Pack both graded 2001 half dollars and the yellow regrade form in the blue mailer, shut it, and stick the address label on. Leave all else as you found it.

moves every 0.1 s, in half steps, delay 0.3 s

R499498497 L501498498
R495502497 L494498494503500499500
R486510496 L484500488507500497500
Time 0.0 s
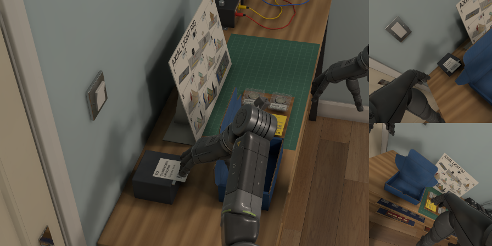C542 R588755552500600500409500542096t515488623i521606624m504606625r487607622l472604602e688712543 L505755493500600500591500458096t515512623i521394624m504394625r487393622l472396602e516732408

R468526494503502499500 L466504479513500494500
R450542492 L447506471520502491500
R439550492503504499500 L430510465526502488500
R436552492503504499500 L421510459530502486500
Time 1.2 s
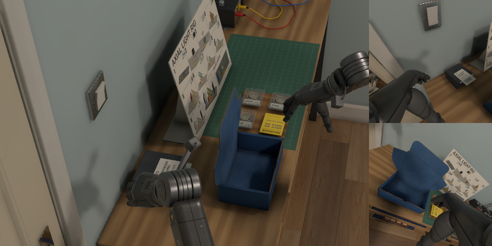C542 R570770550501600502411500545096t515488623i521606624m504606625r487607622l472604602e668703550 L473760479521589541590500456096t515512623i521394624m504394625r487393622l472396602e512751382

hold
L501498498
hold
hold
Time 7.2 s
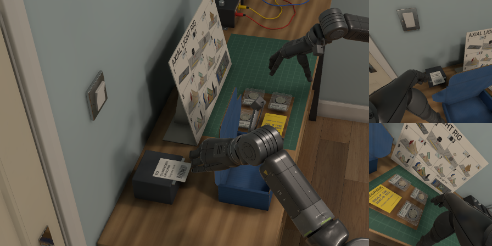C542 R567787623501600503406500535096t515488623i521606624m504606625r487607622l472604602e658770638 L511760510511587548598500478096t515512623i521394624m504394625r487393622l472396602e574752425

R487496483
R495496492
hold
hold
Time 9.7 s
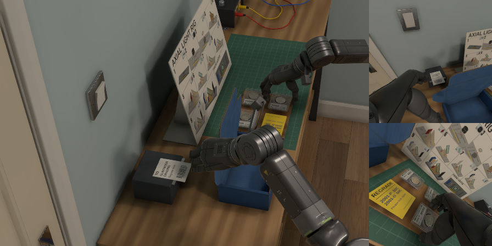C542 R561806618502600506405500532069t515505624i521589626m504589625r488590622l473591608e655778635 L511760510511587548598500478096t515512623i521394624m504394625r487393622l472396602e574752425

Rt500503500i500498500m500497500r500497500l500495501
Rt500505500i500493500m500495500r500495500l500493501
Ri500496500m500495500r500495500
Rt500504500i500496500m500495500r500495500l500496500
Rt500499500i500501500m500495500r500495500
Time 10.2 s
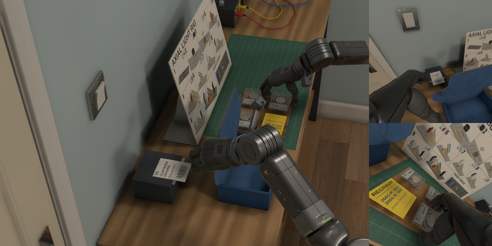C542 R561807618502600506405500532064t515507624i521586626m504587625r488587622l473586609e655778635 L511760510511587548598500478096t515512623i521394624m504394625r487393622l472396602e574752425

Rt500504500i500499500m500499500r500495500
Rt500509500i500497500r500497500
R503498499t500514499i500494499m500500499r500499500
Rm500498499
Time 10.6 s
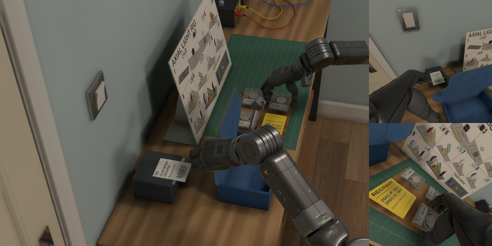C542 R561807618502600506405500532062t515507624i521584626m504583626r488582622l473582609e655778635 L511760510511587548598500478096t515512623i521394624m504394625r487393622l472396602e574752425

Rt500513499i500494499m500496499l500498500
Rt499512499i500493500
hold
Rm500496500
hold
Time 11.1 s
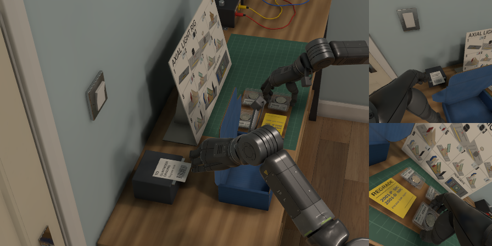C542 R562807619502600506405500532059t516510624i521584625m504584625r487583622l473581609e656778635 L511760510511587548598500478096t515512623i521394624m504394625r487393622l472396602e574752425

R501494498
R501488498
R500478493
R497468482
R491462461
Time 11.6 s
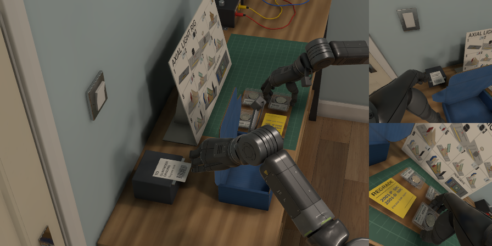C542 R562807619502600506405500532059t515510624i521584625m504584625r487583622l473580609e655778635 L511760510511587548598500478096t515512623i521394624m504394625r487393622l472396602e574752425

R487458439
R481458419
R478460405500498500500e422502467
R476462397
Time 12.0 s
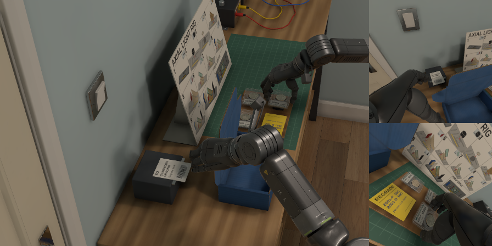C542 R560801614502600506405500532059t515510624i521584625m504584625r487583622l473580609e649778633 L511760510511587548598500478096t515512623i521394624m504394625r487393622l472396602e574752425

R474466396
R472470395500498500500
R471476394
R468480394500498500500
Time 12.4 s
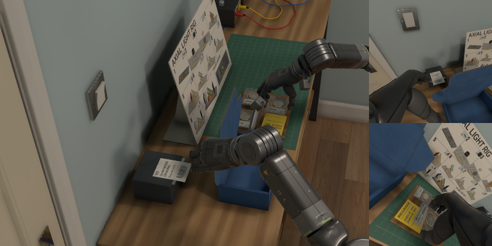C542 R555793595502600506405500531059t515510624i521584625m504584625r487583622l473580609e633779626 L511760510511587548598500478096t515512623i521394624m504394625r487393622l472396602e574752425

R464484396
R458490398500498500500
R455498400
R453500406e446484425
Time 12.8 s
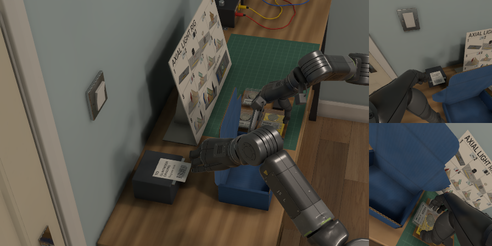C542 R548789573502600506405500530059t515510624i521584625m504584625r487583622l473580609e616778612 L511760510511587548598500478096t515512623i521394624m504394625r487393622l472396602e574752425

R457502415501498503500
R463500431
R475502453
R487500475
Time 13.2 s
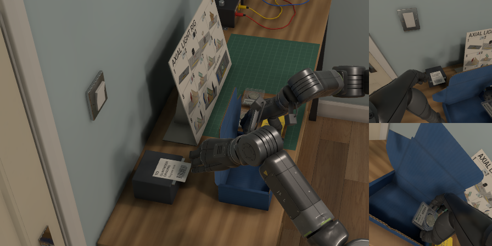C542 R539789554503600507404501529059t515510624i521584625m504584625r487583622l473580609e605775597 L511760510511587548598500478096t515512623i521394624m504394625r487393622l472396602e574752425

hold
R501498498
hold
hold
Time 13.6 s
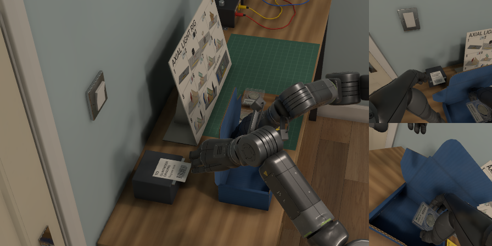C542 R534790545502600507404500528059t515510624i521584625m504584625r487583622l473580609e602775590 L511760510511587549598500478096t515512623i521394624m504394625r487393622l472396602e574752425

hold
hold
R502498504
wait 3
R502508501
